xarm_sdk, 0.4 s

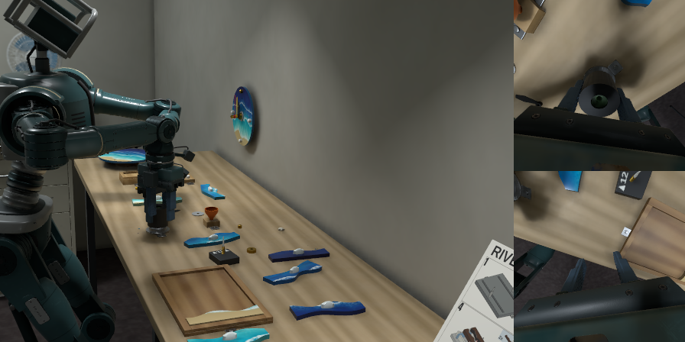R 363 -321 138, 1 0 -100, 77 -64 0, 50. L 340 -64 47, 0 -1 -100, -65 -76 0, 57. Base. Camera 443 -1934 667, 9 96 -25, 100 -9 2
right.set_servo_cartesian([363.0, -321.1, 137.8, 179.8, -0.3, 50.1])
right.set_gripper_position(389)
left.set_servo_cartesian([340.1, -64.1, 46.6, 179.9, -0.4, -40.9])
left.set_gripper_position(441)
base.move(0.0, 0.0, 0.0)

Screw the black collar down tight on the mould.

right.set_servo_cartesian([362.8, -320.9, 138.0, 179.8, -0.3, 50.1])
left.set_servo_cartesian([339.8, -62.1, 46.6, 180.2, 0.3, -88.6])
left.set_gripper_position(413)
base.move(0.0, 0.1, 0.0)
